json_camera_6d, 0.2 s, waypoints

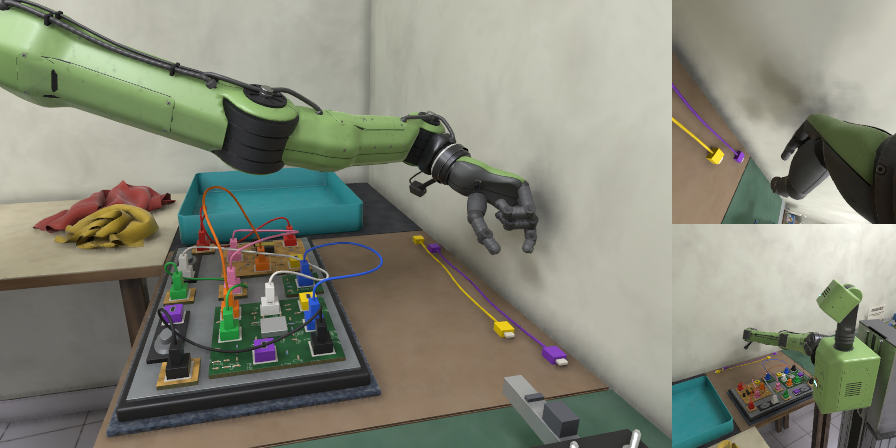R 239 29 613, 1 82 -57, 100 -4 -4, 16, tips 15 25 124, 15 69 125, 7 43 74, -10 40 66. Base. Camera 359, -1 -95 -32
{"arm": {"position": [0.239, 0.029, 0.613], "rotation": [0.052, 0.573, 0.818, 0.999, -0.037, -0.038], "gripper": 0.016, "thumb": [0.015, 0.025, 0.124], "index": [0.015, 0.069, 0.125], "middle": [0.007, 0.043, 0.074], "ring": [-0.010, 0.040, 0.066]}, "base": [0.000, 0.000, 0.000]}

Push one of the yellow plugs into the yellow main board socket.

{"arm": {"position": [0.240, 0.048, 0.620], "rotation": [0.054, 0.574, 0.817, 0.999, -0.037, -0.040], "gripper": 0.016, "thumb": [0.015, 0.025, 0.124], "index": [0.014, 0.069, 0.125], "middle": [0.007, 0.043, 0.074], "ring": [-0.010, 0.040, 0.066]}, "base": [0.000, 0.000, 0.000]}
